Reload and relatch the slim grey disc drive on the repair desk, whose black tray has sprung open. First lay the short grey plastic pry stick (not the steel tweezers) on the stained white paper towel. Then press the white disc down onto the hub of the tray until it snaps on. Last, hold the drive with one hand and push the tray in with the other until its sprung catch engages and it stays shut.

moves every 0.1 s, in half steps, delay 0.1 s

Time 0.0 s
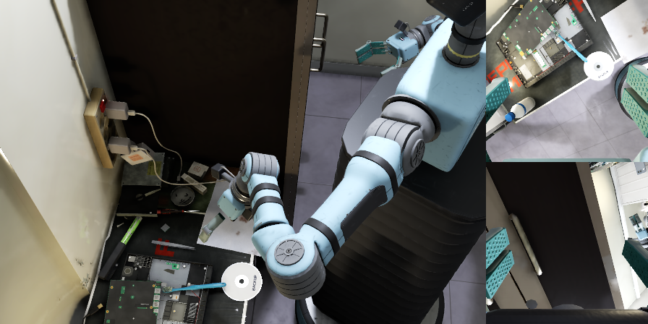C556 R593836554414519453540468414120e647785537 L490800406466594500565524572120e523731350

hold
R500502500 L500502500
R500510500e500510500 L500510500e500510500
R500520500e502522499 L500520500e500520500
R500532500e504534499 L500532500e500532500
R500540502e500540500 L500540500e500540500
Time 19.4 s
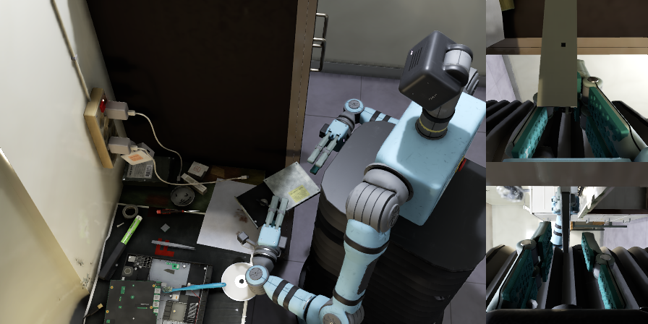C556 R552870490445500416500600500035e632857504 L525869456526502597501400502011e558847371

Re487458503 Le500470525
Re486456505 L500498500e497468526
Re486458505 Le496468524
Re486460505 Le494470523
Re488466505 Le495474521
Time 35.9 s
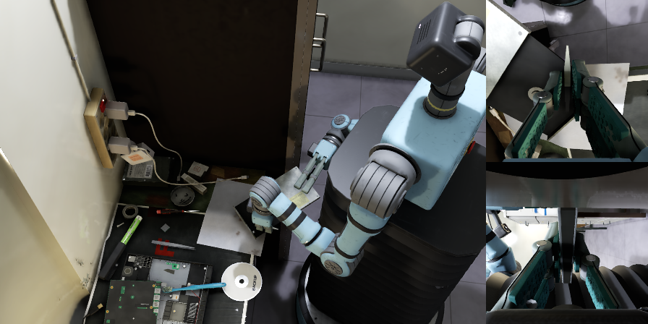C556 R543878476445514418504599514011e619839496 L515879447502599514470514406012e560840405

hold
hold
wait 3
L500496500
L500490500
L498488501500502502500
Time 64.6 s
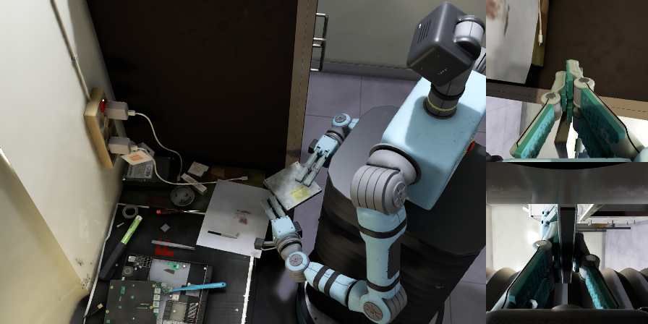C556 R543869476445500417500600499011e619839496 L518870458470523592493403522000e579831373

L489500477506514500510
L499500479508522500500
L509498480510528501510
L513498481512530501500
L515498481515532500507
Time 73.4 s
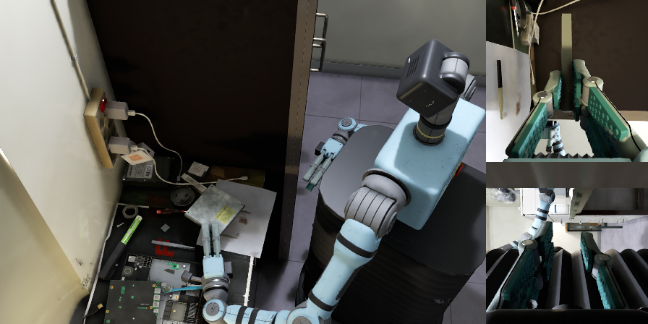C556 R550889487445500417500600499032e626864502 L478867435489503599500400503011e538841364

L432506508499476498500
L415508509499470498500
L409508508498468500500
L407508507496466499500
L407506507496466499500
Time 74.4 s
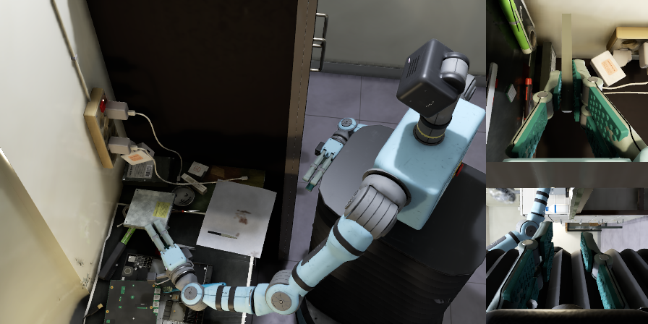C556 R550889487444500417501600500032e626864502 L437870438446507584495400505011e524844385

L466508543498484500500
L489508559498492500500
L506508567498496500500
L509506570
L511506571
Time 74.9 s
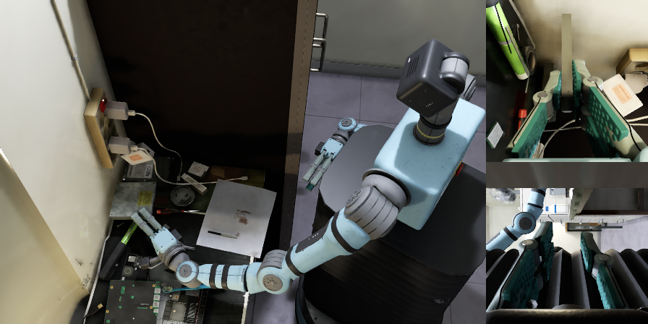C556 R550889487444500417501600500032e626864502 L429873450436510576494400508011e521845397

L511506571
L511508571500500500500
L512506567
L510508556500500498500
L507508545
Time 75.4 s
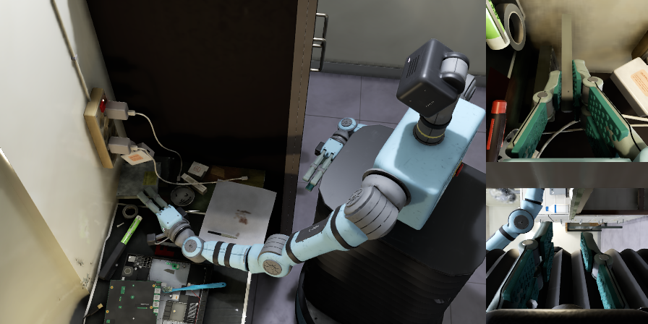C556 R550889487444500417501600499032e626864502 L431875467436510576494401508011e522846409

L506510534
L505508530
L504506517
hold
hold
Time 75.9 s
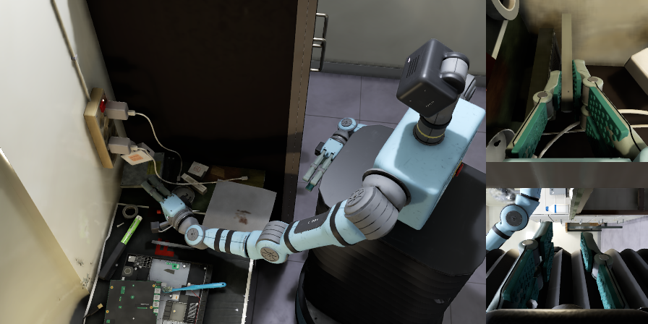C556 R550889487444500417501600499032e626864502 L433877477436510576493401508011e521844416

L500498498
R500500500
L500498500500500502500
L500500500
L500504500
L500508500500500500510
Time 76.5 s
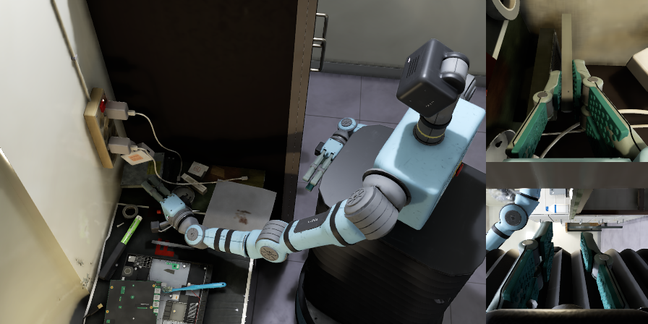C556 R550889487445500417501600499032e626863502 L433878477436511576493401508011e520844416

L500508500498500500504
L500508500495500497508
L502510500491500494500
L500512500490500491505
L500512498490498491500
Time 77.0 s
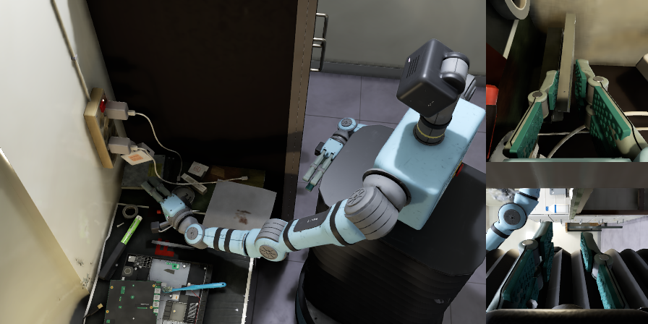C556 R550889487445500417500600499032e626863502 L433880478436516576490401513022e520844417

L499508498493498494503
L500506500495500497500
hold
hold
hold
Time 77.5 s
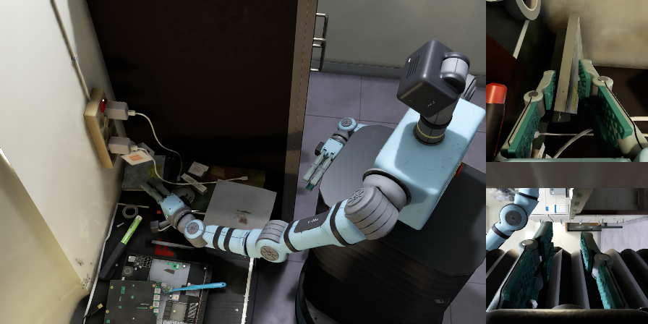C556 R550889487445500417500600499032e626863502 L432882477437522574486402517026e521844416

L512496486
L521492474
L527488468
L529486468500500500503
L532480465
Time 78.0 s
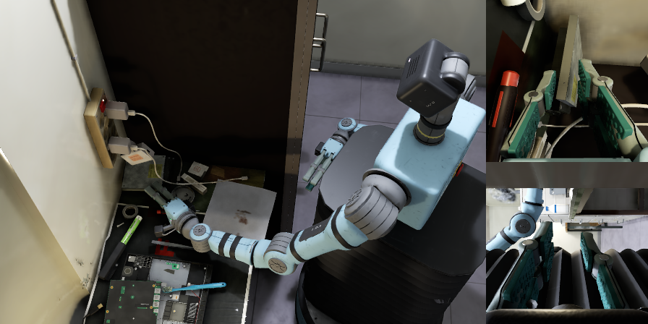C556 R550889487445500417500600499032e626863503 L436881473437523574486403518026e526849410

L535472461502500500509
L538462458
L540454455502502500506
L543448451
L540448455501502502503
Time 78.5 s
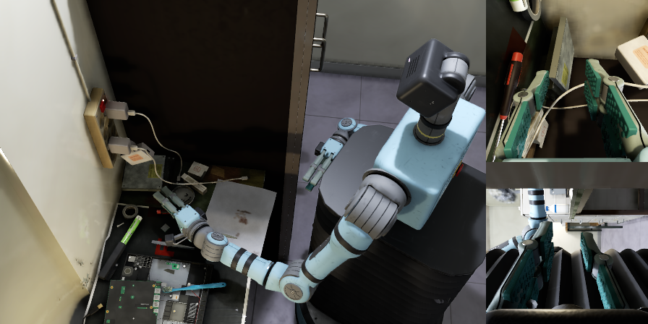C556 R550889487445500417500600499032e626863503 L445872461436523574485403518042e535854394

L534456463
L527466474
L516482487
L505492495
hold
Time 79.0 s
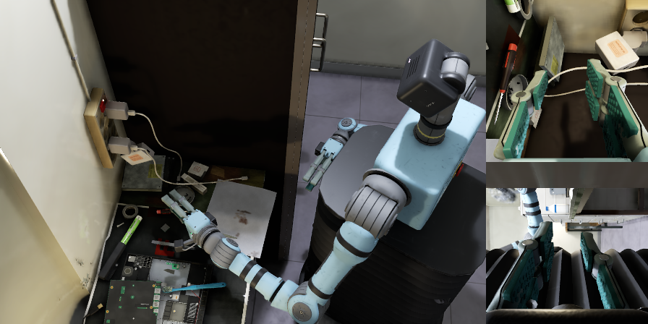C556 R550889487445500417500600499032e626863503 L452864454437522574486403517045e539851379

hold
hold
hold
hold
hold
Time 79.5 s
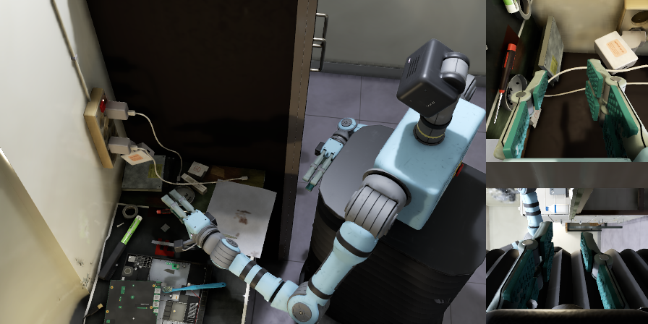C556 R550889487445500417500600499032e626863502 L452864454437522574487402517045e539851379

hold
hold
hold
hold
hold
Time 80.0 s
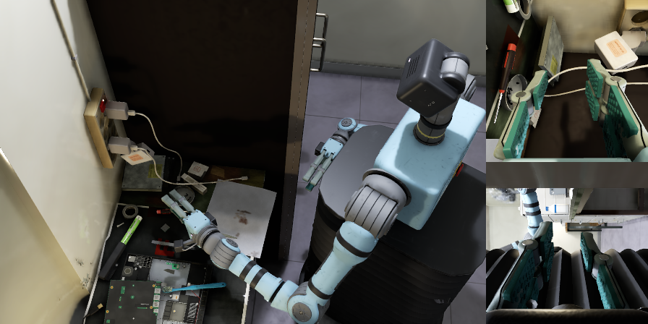C556 R550889487445500417500600499032e626863502 L452864454437522574487402517045e539851379

done
